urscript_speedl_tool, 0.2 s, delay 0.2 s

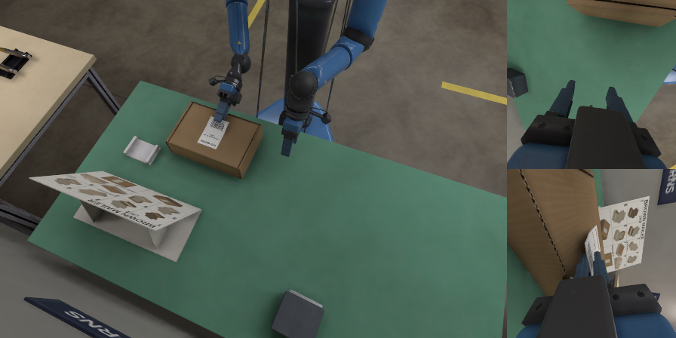R -176 948 651, -38 33 -86, -14 -94 -30, 12. L 69 889 500, -14 94 -31, 37 34 86, 61. Base. Camera 1850, -5 90 43, 100 5 0

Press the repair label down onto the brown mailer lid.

speedl(in_tool([0.001, 0.004, -0.040, 0.00, 0.00, 0.00]), a=5) # right
rq_move(222) # right
speedl(in_tool([0.000, 0.000, 0.000, 0.00, 0.00, 0.00]), a=5) # left
rq_move(91) # left
set_base([0.000, 0.000, 0.00])
